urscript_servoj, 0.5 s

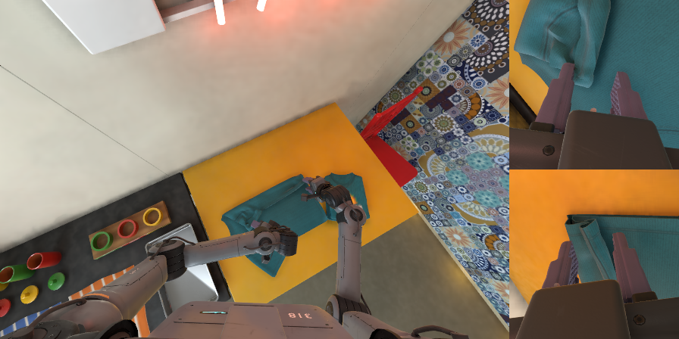R joints -12 -1 14 97 -41 -55 87, 429 -236 852, 44 24 -87, -76 -41 -50, 37. L joints 14 5 -81 87 -15 -108 63, 234 -14 855, 24 43 -87, -43 -75 -50, 39. Torso joints 592. Base. Camera 212 1 1697, 31 1 -95, 3 -100 0
servoj([-0.2108, -0.0109, 0.2513, 1.6871, -0.7095, -0.9535, 1.5237]) # right
rq_move(155) # right
servoj([0.2480, 0.0901, -1.4140, 1.5191, -0.2621, -1.8789, 1.1048]) # left
rq_move(151) # left
set_torso([0.592])
set_base([0.000, 0.000, 0.0000])

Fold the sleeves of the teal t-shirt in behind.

servoj([-0.2300, -0.0153, 0.2632, 1.7336, -0.7407, -1.0065, 1.5473]) # right
servoj([0.2307, 0.0848, -1.4086, 1.5465, -0.2577, -1.8856, 1.1014]) # left
rq_move(136) # left
set_base([0.000, 0.000, -0.0004])
